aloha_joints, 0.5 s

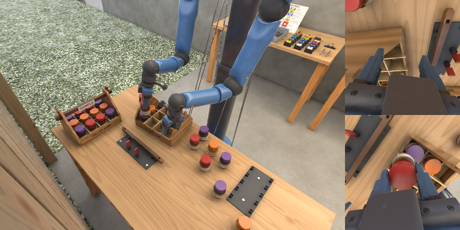R joints -13 4 109 -9 -106 49, 476 -160 1024, 15 -12 -98, -63 -78 0, 49. L joints -17 12 89 12 -101 97, 485 47 974, -4 -19 -98, 98 -22 0, 68. Torso joints 845. Base. Camera 996 540 1759, -53 -50 -69, -69 72 1
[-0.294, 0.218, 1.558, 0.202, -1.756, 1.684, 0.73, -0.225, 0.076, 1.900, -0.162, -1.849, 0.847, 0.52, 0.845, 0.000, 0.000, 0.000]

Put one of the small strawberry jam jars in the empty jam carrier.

[-0.073, 0.130, 1.659, 0.077, -1.804, 1.393, 0.73, -0.297, 0.049, 1.906, -0.148, -1.851, 0.934, 0.41, 0.845, 0.000, 0.000, 0.000]
